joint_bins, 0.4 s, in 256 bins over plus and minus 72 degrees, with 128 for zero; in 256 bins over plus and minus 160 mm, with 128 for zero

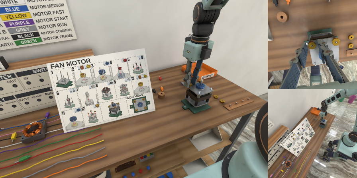R joints 27 24 7 114 -4 42 155, 439 -161 130, 0 0 -100, 11 -99 0, 30. Torso joints 405. Base. Camera 16 244 489, 77 -24 -59, -33 -94 -6

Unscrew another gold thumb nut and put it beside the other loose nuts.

128 128 128 128 128 128 128 16 128 128 128 128
